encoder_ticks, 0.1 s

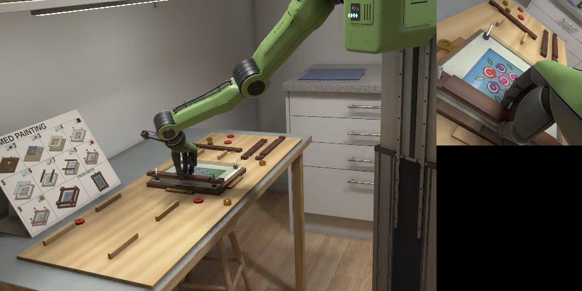R joints 24 32 40 -91 127, 364 -543 61, 1 0 -100, -83 -55 -1, 19, tips 15 29 124, 24 63 126, 6 64 125, -11 43 56. Torso joints 887. Base. Camera 1025 893 648, -46 -83 -30, -86 50 -7
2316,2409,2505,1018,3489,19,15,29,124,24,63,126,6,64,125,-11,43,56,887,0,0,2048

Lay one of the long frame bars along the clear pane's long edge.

2316,2408,2503,1020,3489,5,17,40,121,23,57,124,6,59,123,-11,43,56,887,0,0,2048
